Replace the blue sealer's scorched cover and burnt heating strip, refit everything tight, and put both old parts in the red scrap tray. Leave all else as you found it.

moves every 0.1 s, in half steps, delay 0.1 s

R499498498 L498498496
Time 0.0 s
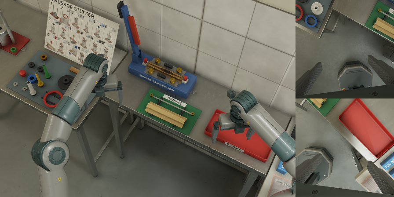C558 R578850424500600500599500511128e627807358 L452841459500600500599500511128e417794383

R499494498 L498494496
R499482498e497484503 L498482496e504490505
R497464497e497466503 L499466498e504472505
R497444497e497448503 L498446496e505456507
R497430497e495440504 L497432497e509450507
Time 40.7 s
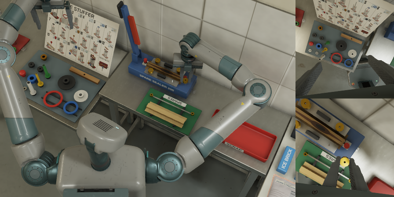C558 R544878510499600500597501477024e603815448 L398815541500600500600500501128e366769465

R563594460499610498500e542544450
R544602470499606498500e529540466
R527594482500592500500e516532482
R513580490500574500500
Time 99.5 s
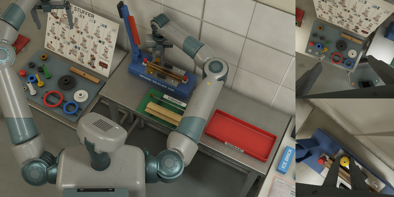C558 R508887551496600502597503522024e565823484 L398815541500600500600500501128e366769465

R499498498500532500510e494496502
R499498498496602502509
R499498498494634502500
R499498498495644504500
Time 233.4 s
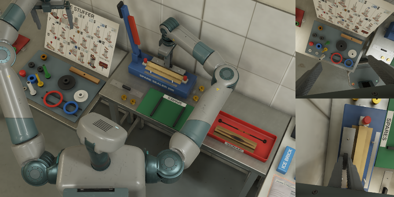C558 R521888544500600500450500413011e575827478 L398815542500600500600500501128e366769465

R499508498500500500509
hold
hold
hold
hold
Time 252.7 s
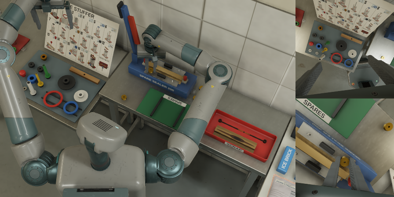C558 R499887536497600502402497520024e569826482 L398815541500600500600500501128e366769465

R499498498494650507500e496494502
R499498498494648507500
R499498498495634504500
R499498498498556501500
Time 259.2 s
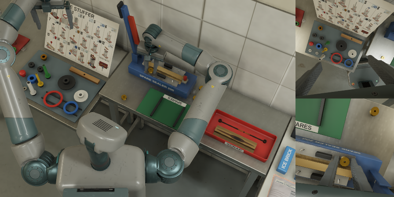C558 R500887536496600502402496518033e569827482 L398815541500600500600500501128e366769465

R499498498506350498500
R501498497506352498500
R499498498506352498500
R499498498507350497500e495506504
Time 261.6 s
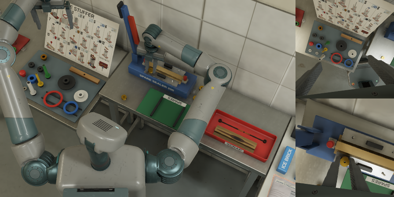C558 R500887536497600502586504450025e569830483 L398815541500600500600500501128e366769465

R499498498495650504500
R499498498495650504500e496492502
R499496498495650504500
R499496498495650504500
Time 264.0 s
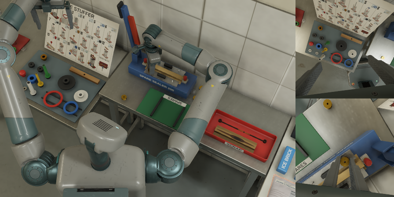C558 R499887536496600502470497595026e569825482 L398815542500600500600500501128e366769465

R499496498504388498500
R499500498506364498500
R501500497507356497500e497510503
R501500497507352497500
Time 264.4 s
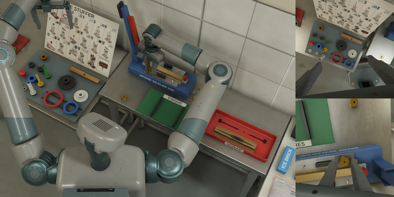C558 R499887536496600502418496556033e569826482 L398815542500600500600500501128e366769465

R501498497507350497500
R499498498507350495500
R499498498507350495500
R499498498505350496500
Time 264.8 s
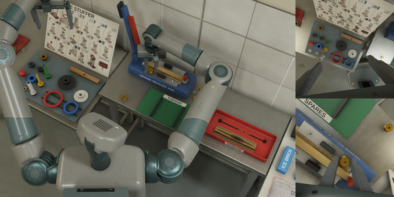C558 R499887536496600502403497477033e569828482 L398815541500600500600500501128e366769465

R499498498506350498500e498504501
R499498498506352498500
R501498497506352498500
R498498496506352498500
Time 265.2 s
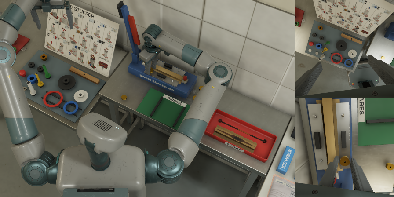C558 R499887536496600502452500412033e569828482 L398815541500600500600500501128e367769465

R499498498505350496500
R499498498507350495500
R499498498507350497500
R499498498507350497500
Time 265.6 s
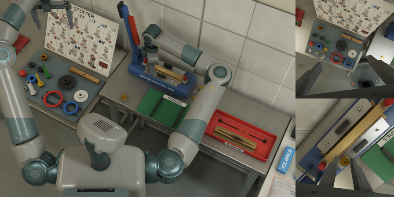C558 R499887536496600502533503406033e569830483 L398815542500600500600500501128e367769465

R501498497506352498500e495506504
R501498497505352496500
R501498497505352496500
R499498498507350495500
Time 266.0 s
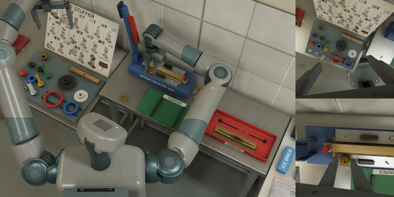C558 R499887536496600502592504460033e569831483 L398815541500600500600500501128e366769465

R499498498507350497500
R499498498506350498500
R499498498504400498500
R499498498500488500500e496498502
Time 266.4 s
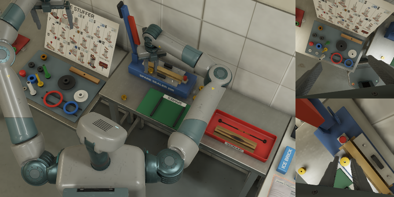C558 R499887536496600502593503538033e569832483 L398815541500600500600500501128e366769465

R499498498498574501483
R499498498496624502500
R498498496494644502500
R498498496493648505500
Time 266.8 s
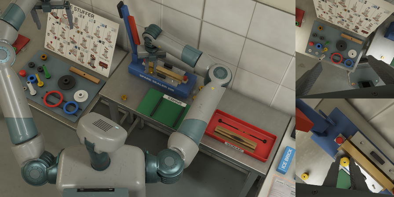C558 R499887536497600503599504488024e569831483 L398815541500600500600500501128e366769465

R498498496493650505491
R498498496493650505500e496492502
R498498496493650505500
R498498496495648504500
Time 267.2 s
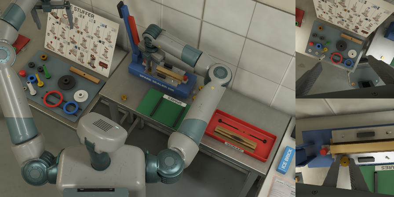C558 R500887536496600502558504419024e569830483 L398815542500600500600500501128e366769465

R498498496495648504500
R499498498495648504500
R499498498493650505500
R499498498493650505500
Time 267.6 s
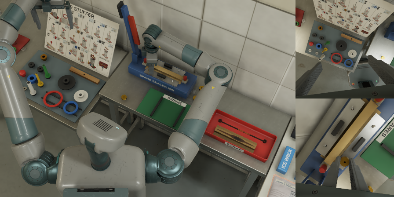C558 R500887536496600503479502402024e569829482 L398815541500600500600500501128e366769465

R497498499493650505500e494492502
R497498499493650505500
R497498499493650505500
R499496498493650505500
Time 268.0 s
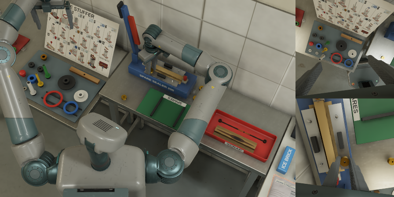C558 R500887536496600502413498450024e569828482 L398815541500600500600500501128e366769465

R499496498495650504500
R499496498495650504500
R499496498495650504500e496492502
R499496498495650504500
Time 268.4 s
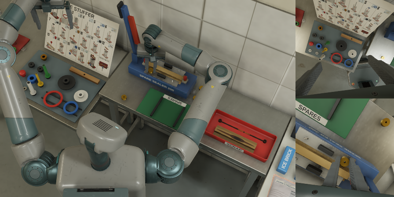C558 R499887536497600502405496531024e569827482 L398815542500600500600500501128e366769465

R499496498495650504500
R499496498495648504500
hold
R499496498498512501500
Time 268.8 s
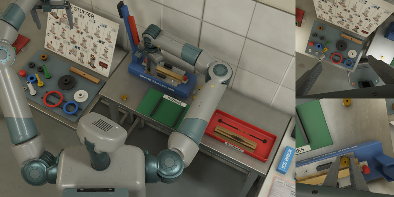C558 R499887536496600502455496589024e569825482 L398815542500600500600500501128e366769465

R499496498502428499510e498502501
R499496498504376498509
R499498498506356498500
R501500497507352497500
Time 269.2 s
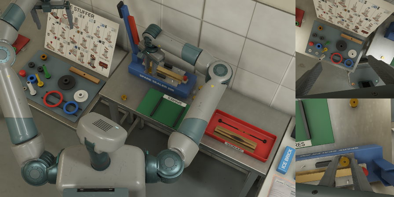C558 R499887536496600502418496557033e569826482 L398815541500600500600500501128e366769465

R501500497507350497500
R501498497507350497500
R499498498505350496500
R499498498505350496500e492508506
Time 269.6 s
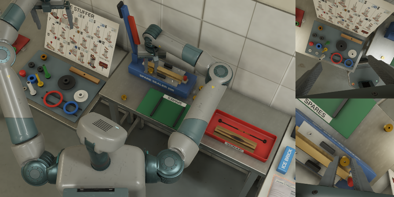C558 R500887536496600502403497477033e569828482 L398815541500600500600500501128e366769465

R499498498505350496500
R499498498507352497500
R499498498507352497500
R499498498506352498500
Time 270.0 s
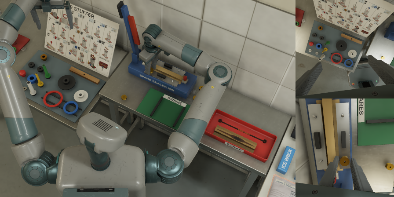C558 R499887536496600502452500412033e569829482 L398815542500600500600500501128e366769465

R499498498505350496500e496504502
R499498498505350496500
R499498498507350497500
R499498498506350498500
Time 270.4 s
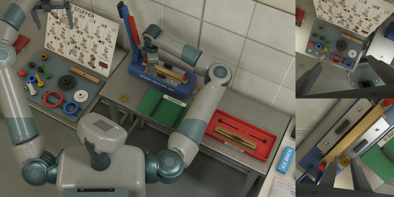C558 R499887536496600502533503405033e569830483 L398815542500600500600500501128e367769465

R501498497506350498500
R501498497505350496500
R499498498507352495500
R499498498507352495500e493504505
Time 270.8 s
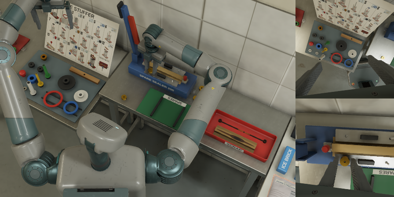C558 R499887536496600502592504461033e569831483 L398815541500600500600500501128e367769465

R499498498506352498500
R499498498506350498500
R501500497506374498500
R501498497504420498500
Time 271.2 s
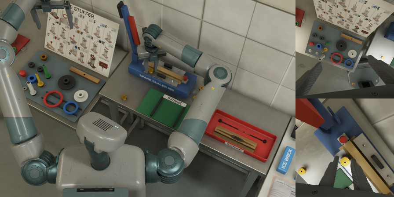C558 R499887536496600502592503540033e569832483 L398815541500600500600500501128e366768465

R499498498502462499500
hold
hold
hold
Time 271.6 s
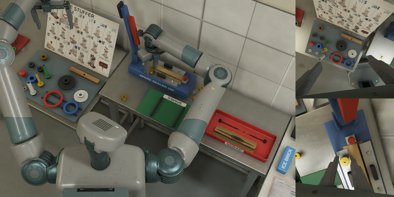C558 R499887536496600502584503554033e569832483 L398815542500600500600500501128e366768465

R501498497498546501483
R501498497496594502500
R501496497494632502500e494490502
R499496498494644502500
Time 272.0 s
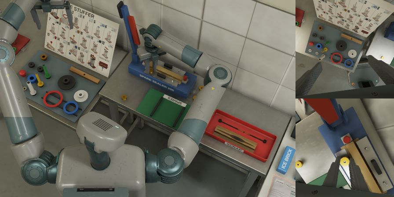C558 R499887536496600502598503519024e569832483 L398815542500600500600500501128e366768465

R499496498495648504500
R499496498495648504491
R499496498495650504500
R499496498495650504500
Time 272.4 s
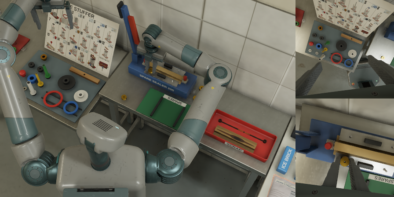C558 R500887536497600502580504441024e569830483 L398815541500600500600500500128e366769465

R499496498495650504500
R499496498495650504500e496492502
R499496498493650505500
R499496498493650505500
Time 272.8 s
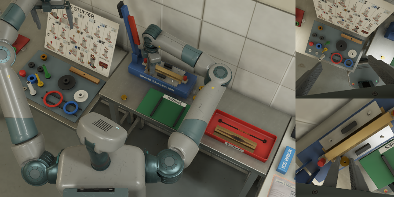C558 R500887536497600502510503401024e569829482 L398815541500600500600500501128e366769465

R499496498495648504500
R499496498495648504500
R499496498495650504500
R499496498493650505500e494490502
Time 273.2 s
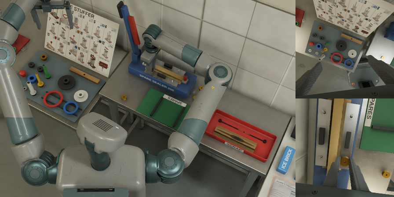C558 R500887536496600503433499426024e569829482 L398815541500600500600500501128e366769465

R499496498493650505500
R499496498493650505500
R499496498495650504500
R499496498495650504500
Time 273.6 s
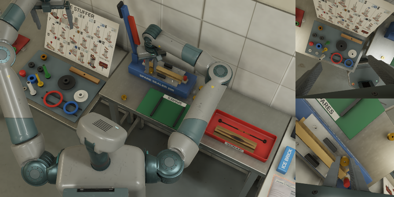C558 R499887536496600502400496500024e569827482 L398815542500600500600500501128e366769465

R499496498495650504500
R499496498495650504500
R499496498493650505500e494490502
R499496498495634504500
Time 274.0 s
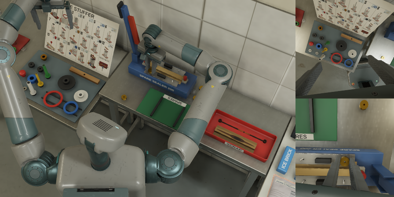C558 R499887536496600502433496574024e569826482 L398815542500600500600500501128e366769465

R499496498496556502500
R499496498502466499510
R499496498504396498509
R499498498506364498500
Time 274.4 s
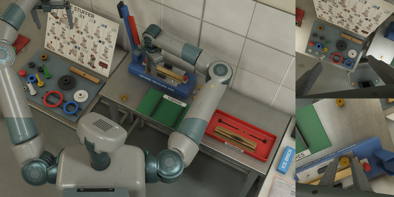C558 R499887536496600502438496578033e569825482 L398815542500600500600500501128e366769465

R501500497505354496500
R501500497507352495500
R499498498507350495500e493508505
R499498498507350497500
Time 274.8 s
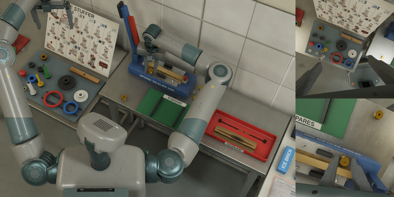C558 R499887536496600502400496508033e569827482 L398815542500600500600500501128e366769465

R499498498506350498500
R501498497506350498500
R499498498506352498500
R499498498505352496500e496504502
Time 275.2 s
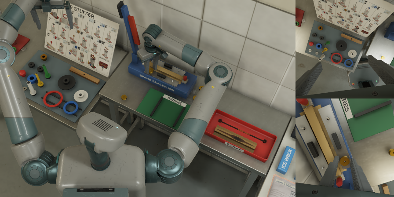C558 R499887536496600502427498431033e569829482 L398815542500600500600500501128e366769465

R499498498507352495500
R499498498507350495500
R501498497506350498500
R501498497506350498500
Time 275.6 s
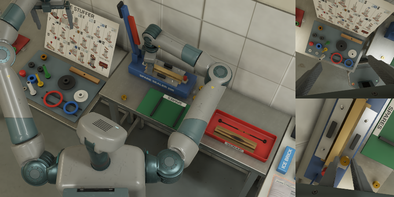C558 R499887536496600502502502400033e569829482 L398815541500600500600500501128e366769465

R499498498506350498500
R499498498507350497500
R499498498507350495500
R499498498507352495500e496500502
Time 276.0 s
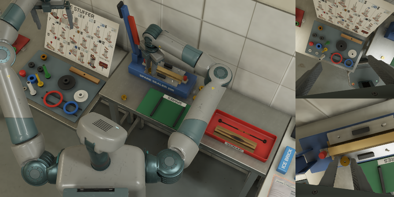C558 R499887536496600502575505435033e569831483 L398815542500600500600500501128e366769465

R499498498505352496500
R499498498505352496500
R498498496505350496500
R501498497506364498500
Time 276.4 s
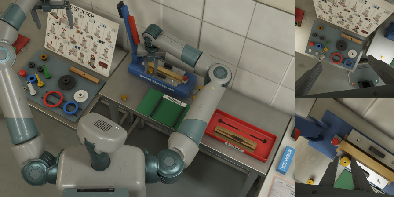C558 R499887536496600502599504511033e569831483 L398815541500600500600500501128e367769465

R501498497502438499500
R501498497500526500483
R499498498496594502500
R499498498496626502500
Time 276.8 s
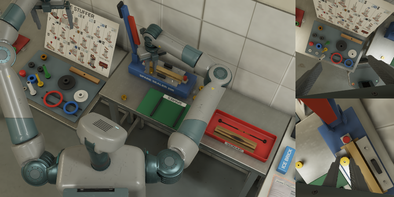C558 R499887536496600502598503521024e569832483 L398815541500600500600500501128e367769465

R499498498494636502500e496494502
R499498498495638504491
R499498498495638504500
R499498498495638504500
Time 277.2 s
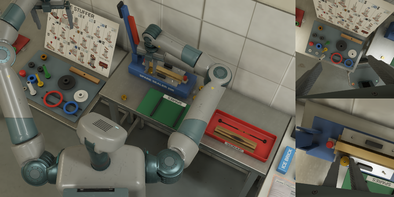C558 R499887536496600502585504448024e569831483 L398815541500600500600500501128e366769465

R499498498495638504500
R499498498495638504500
R499498498495638504500e496492502
R499498498495640504500
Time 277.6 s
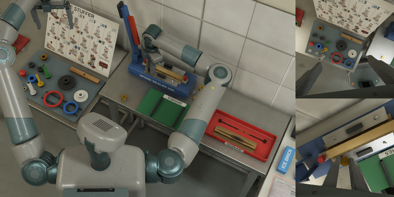C558 R499887536496600502527503404024e569830483 L398815541500600500600500501128e366769465

R499498498495640504500
R499498498495640504500
R499498498493640505500
R499498498494634502500
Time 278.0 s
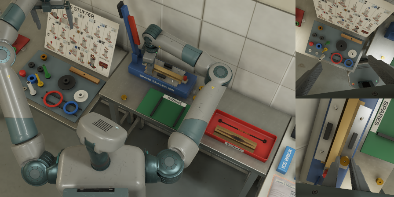C558 R499887536496600502453500412027e569829482 L398815542500600500600500501128e366769465

R501498497496598502500
R499498498498556501500
hold
hold
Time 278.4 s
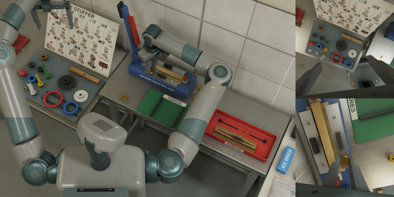C558 R499887536496600502421498439024e569829482 L398815542500600500600500501128e366769465

R499498498500504500500
hold
hold
R499498498498532501500
R499498498498556501500
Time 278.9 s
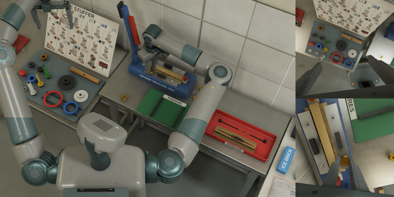C558 R499887536496600502419498441024e569829482 L398815541500600500600500501128e366769465

R501498497498556501500
Re496494502
hold
hold
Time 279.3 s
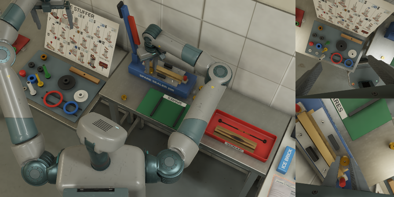C558 R499887536496600502408497461026e569828482 L398815541500600500600500501128e366769465

R499498498500504500500
hold
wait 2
R499498498500502500510
R499498498500502500509
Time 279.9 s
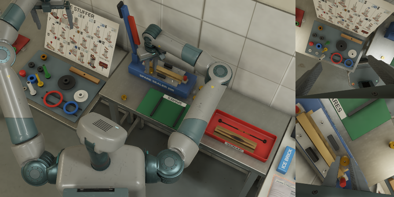C558 R499887536496600502407497462026e569827482 L398815541500600500600500501128e366769465

hold
hold
R499492498
R498484496
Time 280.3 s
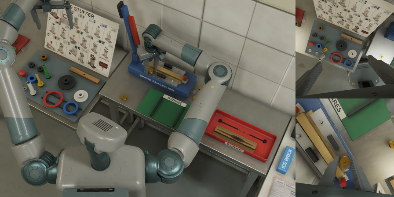C558 R499887536496600502407497463035e569827482 L398815542500600500600500501128e366769465

R495476489500488500500
R486474473502468499500
R471478453501440497500
R453486431503414497500
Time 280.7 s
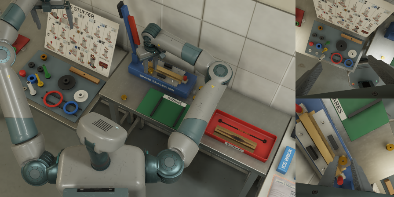C558 R498884533496600502413498450035e569826482 L398815542500600500600500501128e366769465

R435496419502394495500
R424506413500382496500
R416514416500378496500
R412520422498378496500e445510528
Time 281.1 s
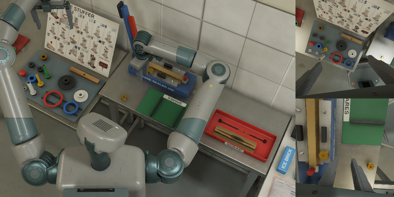C558 R486884520498600502458501409035e565827484 L398815541500600500600500501128e366769465

R409526428498380496500
R410532436498382496500
R419538448499392498500
R436542462499408498500
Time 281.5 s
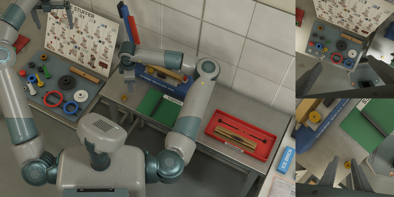C558 R472889509500600501523501403035e554829489 L398815541500600500600500501128e367769465

R458536477500434500500
R477522486500462500500
R491510493
hold
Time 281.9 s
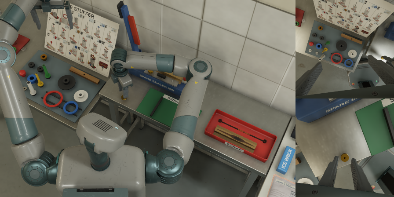C558 R467894507500600500550500414035e550832491 L398815542500600500600500501128e367769465

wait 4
R502498499
hold
hold
R502516499
R502532499
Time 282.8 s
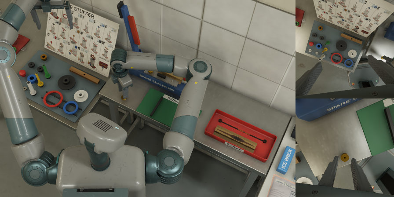C558 R467894507500600500550500414035e550833491 L398815541500600500600500501128e367769465

R501542497
R501538497
R501528497
R501518497
